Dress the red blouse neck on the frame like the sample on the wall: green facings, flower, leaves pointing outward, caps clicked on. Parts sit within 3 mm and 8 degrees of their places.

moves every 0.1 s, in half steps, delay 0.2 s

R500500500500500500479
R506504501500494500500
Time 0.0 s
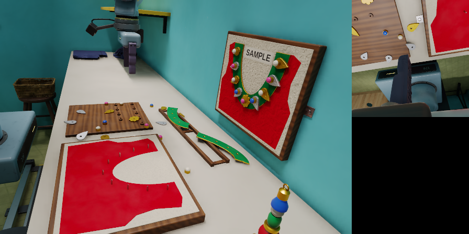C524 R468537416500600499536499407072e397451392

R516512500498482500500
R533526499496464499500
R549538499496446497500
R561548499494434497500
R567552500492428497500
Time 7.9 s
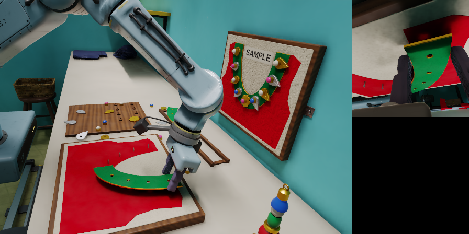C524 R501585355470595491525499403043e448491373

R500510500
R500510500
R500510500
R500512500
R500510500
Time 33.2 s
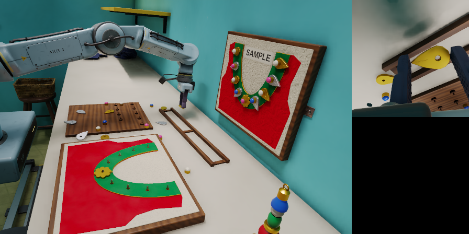C524 R512586473498598481515481403043e444515441

R476498444507492491500
R475500438507492491500
R472500429508492489500
R466500416510490485500
R461498407513488484500
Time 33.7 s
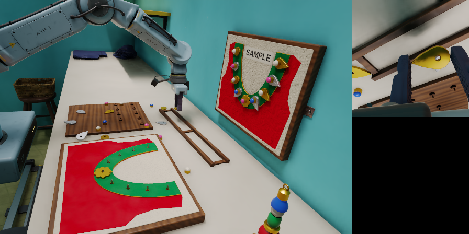C524 R506585459506599488520487403043e438492430

R460500401513488484500
R459500397511488483500
R459500397511488483500
R460500399511486481500
R459498395511486481500
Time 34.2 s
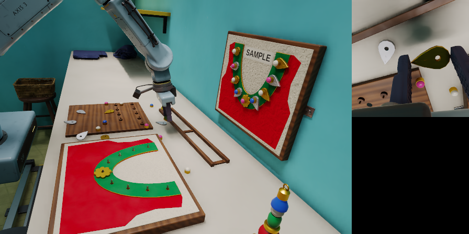C524 R496584433522598501529494404043e430474410

R460500399509488481500
R463500406509488483500
R471500425506490487500
R481502451505494491500
R490504474503498494500
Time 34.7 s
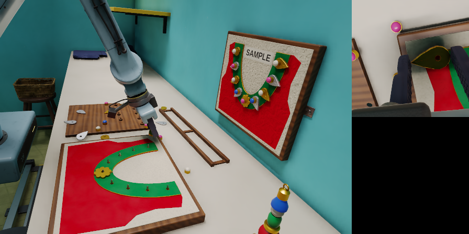C524 R486584406537592513539497408043e425466386

hold
hold
hold
hold
R500500498
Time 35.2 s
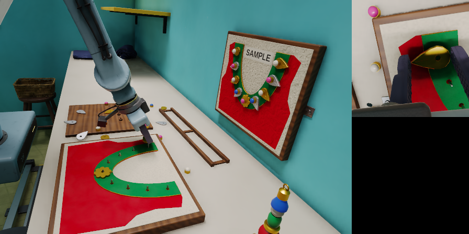C524 R484584402540590516541498409043e425466382

R503500492502498500500
R506500489
R506502489
R503506496500500498500
R502508498
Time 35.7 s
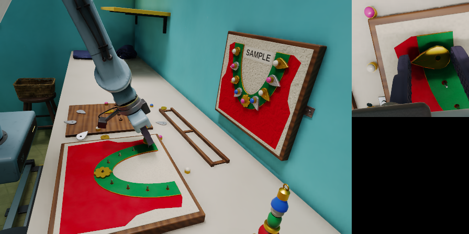C524 R485584400539590517542499409043e426466378

R500510498
R500510500
R500510500
R500510500
R500508500
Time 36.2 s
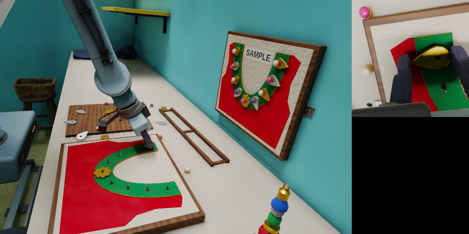C524 R485587400540590517542498409043e428468379

R500506500
hold
hold
hold
R500500500500500500510
R500500500500500500505
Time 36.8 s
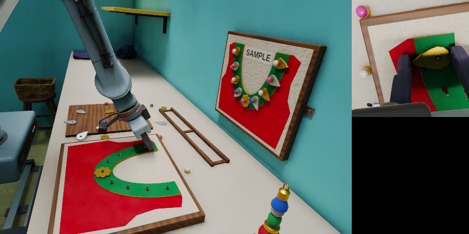C524 R485588400540590517542498409043e429469379

hold
hold
hold
hold
R500492500
R500482502500500500485
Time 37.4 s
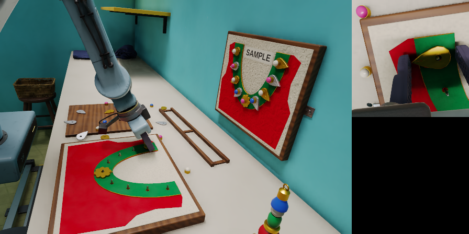C524 R485588400540590517542498409048e429469379

R499466506500500502500
R500456514499502504500
R507458537499504510500
R513472565498506516500
R517488587495510521500
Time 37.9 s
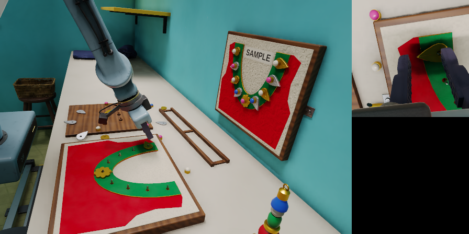C524 R485579403537592516540499408033e423464381

R518496600494514525500e523520578
R520502610494514527500
R521502606494514527500
R520502610492514527500
R519504604492514525500
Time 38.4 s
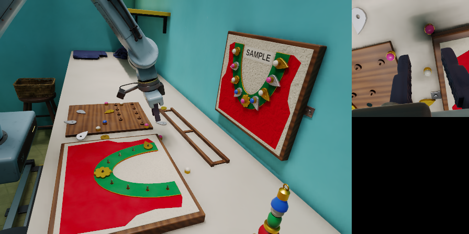C524 R490578430517598507529502404033e429470401

R516514585493510519500
R513526565494508515500
R507544537497504510500
R504552515499502504500
R502544500
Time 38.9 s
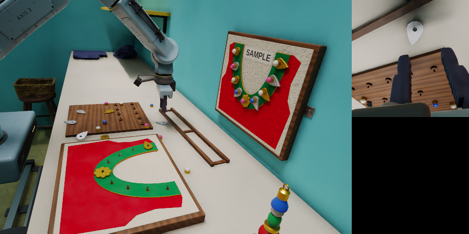C524 R494584451500600500520500402033e437483417

R500530500
R498514500
hold
hold
R502514500
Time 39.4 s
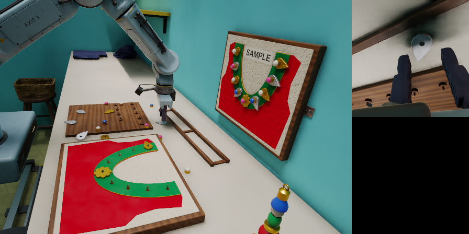C524 R494591451500600500520500402033e440486418

R504526501
R502528498
R500520498
R500514498
R500506500
